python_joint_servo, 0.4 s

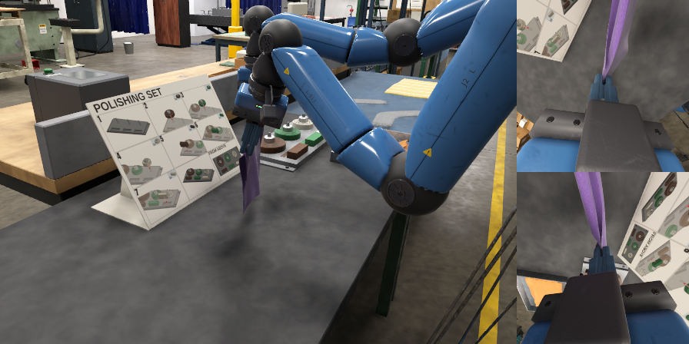R joints -25 54 47 0 -101 -102, 656 48 200, 0 0 -100, 81 59 0, 3. L joints 0 12 118 0 -111 -54, 531 215 199, 33 0 -94, -76 -59 -27, 4. Torso joints 767. Base. Camera 8 771 487, 60 -68 -41, -74 -67 2
right.servo_j([-0.430, 0.941, 0.826, -0.002, -1.769, -1.776])
right.gripper.move(0.003)
left.servo_j([-0.002, 0.205, 2.066, -0.002, -1.932, -0.941])
left.gripper.move(0.004)
torso.move(0.767)
base.move(0.000, 0.000, 0.000)

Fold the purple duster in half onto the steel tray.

right.servo_j([-0.419, 0.933, 0.840, 0.004, -1.773, -1.787])
right.gripper.move(0.001)
left.servo_j([-0.021, 0.210, 2.062, -0.016, -1.934, -0.929])
left.gripper.move(0.000)
base.move(0.005, -0.016, -0.023)
